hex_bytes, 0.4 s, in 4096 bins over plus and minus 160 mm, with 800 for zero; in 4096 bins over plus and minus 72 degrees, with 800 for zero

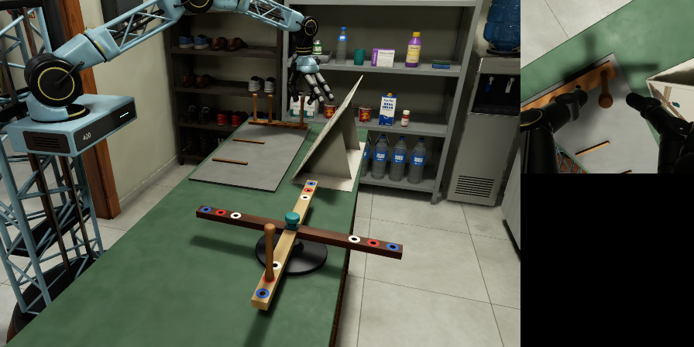R 177 434 1566, 2 100 -4, 67 -5 -74, 53, tips 0 -39 176, 30 125 157, 0 37 178, -30 124 157. Base. Camera 574, 0 45 89, 100 0 0

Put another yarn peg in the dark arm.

7FC7F296A800800800E198008B2801800800800800755801800800800800800800
